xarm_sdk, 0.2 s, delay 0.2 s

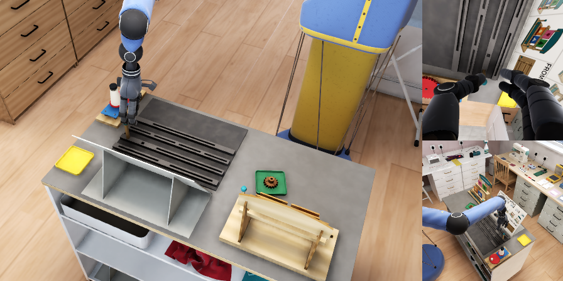R 843 -573 1013, 14 -2 -99, 95 28 13, 28, tips 0 -26 177, 15 24 178, -15 25 178. Base. Camera 1704 128 2095, -61 -27 -74, -44 90 3
arm.set_servo_cartesian([842.9, -572.7, 1012.6, 172.7, 3.2, 106.1])
arm.set_gripper_position(157)
arm.move_thumb(0.0, -26.1, 176.7)
arm.move_index(15.2, 24.4, 178.3)
arm.move_middle(-15.2, 24.7, 178.3)
base.move(0.0, 0.0, 0.0)

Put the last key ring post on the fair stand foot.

arm.set_servo_cartesian([835.1, -610.6, 992.6, 172.3, 3.6, 106.6])
arm.move_thumb(0.0, -25.5, 176.8)
arm.move_index(15.2, 25.1, 177.7)
arm.move_middle(-15.2, 24.9, 178.6)
